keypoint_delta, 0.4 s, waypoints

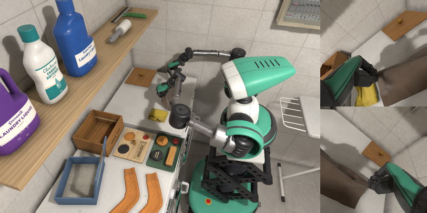R 90 956 1307, 0 100 -2, -96 0 29, 0, tips 16 38 126, 24 49 125, 6 48 126, -10 43 56, -22 42 51. L 18 952 1073, 1 100 2, 96 -1 -27, 0, tips 14 -40 125, 24 -50 125, 5 -47 126, -10 -43 56, -22 -42 51. Base. Camera 1043, 0 70 71, 100 0 0

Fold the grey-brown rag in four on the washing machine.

R465527510498501500498500500t501517494i498494498m499492496r500500500l500500500 L465528510499499500499499500t502482493i497510496m499507496r500501500l501501501
